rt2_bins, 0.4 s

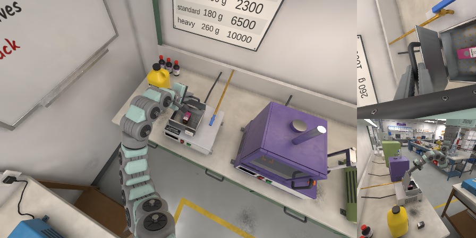R 706 173 357, 72 -23 -66, -68 0 -74, 10. Camera 278 28 946, 42 21 -88, 44 -90 0

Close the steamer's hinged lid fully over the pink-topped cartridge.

0 82 128 97 127 123 129 254
